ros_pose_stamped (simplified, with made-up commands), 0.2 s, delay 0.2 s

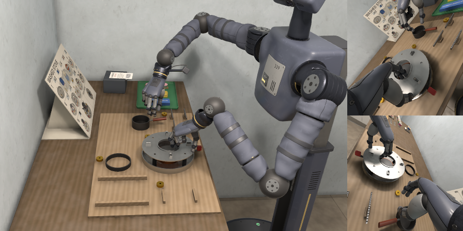R 487 -228 972, 0 0 -100, 62 78 0, 35, tips 15 22 124, 23 72 125, 6 71 125, -10 40 66, -21 39 60. L 424 3 937, -4 1 -100, -83 56 4, 45, tips 15 -16 124, 24 -76 125, 6 -77 125, -10 -43 56, -22 -42 51. Base. Camera 798 1145 1732, -24 -84 -48, -97 24 5
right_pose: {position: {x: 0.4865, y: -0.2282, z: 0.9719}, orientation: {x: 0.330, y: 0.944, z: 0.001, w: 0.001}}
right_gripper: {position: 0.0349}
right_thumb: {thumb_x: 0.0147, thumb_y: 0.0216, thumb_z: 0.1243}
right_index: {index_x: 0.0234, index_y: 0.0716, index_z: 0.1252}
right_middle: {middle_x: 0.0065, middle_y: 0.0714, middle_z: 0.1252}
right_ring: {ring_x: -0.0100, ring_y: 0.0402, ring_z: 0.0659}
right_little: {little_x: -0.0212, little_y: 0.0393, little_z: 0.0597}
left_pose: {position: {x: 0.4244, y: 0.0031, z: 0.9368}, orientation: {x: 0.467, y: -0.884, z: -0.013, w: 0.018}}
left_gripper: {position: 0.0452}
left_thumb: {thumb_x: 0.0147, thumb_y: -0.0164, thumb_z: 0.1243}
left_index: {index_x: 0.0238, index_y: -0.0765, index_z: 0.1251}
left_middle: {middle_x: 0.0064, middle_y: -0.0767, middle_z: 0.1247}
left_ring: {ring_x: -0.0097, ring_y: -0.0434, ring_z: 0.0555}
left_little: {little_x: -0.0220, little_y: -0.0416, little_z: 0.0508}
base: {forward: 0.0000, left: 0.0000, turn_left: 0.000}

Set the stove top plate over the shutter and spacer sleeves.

right_pose: {position: {x: 0.4864, y: -0.2284, z: 0.9715}, orientation: {x: 0.330, y: 0.944, z: 0.001, w: 0.001}}
right_gripper: {position: 0.0344}
right_thumb: {thumb_x: 0.0146, thumb_y: 0.0216, thumb_z: 0.1243}
right_index: {index_x: 0.0234, index_y: 0.0717, index_z: 0.1252}
right_middle: {middle_x: 0.0060, middle_y: 0.0724, middle_z: 0.1253}
right_ring: {ring_x: -0.0100, ring_y: 0.0403, ring_z: 0.0661}
right_little: {little_x: -0.0209, little_y: 0.0389, little_z: 0.0590}
left_pose: {position: {x: 0.4249, y: 0.0028, z: 0.9347}, orientation: {x: 0.471, y: -0.882, z: -0.010, w: 0.020}}
left_gripper: {position: 0.0302}
left_thumb: {thumb_x: 0.0193, thumb_y: -0.0519, thumb_z: 0.1137}
left_index: {index_x: 0.0225, index_y: -0.0604, index_z: 0.1220}
left_middle: {middle_x: 0.0055, middle_y: -0.0616, middle_z: 0.1205}
left_ring: {ring_x: -0.0098, ring_y: -0.0437, ring_z: 0.0553}
left_little: {little_x: -0.0216, little_y: -0.0416, little_z: 0.0508}
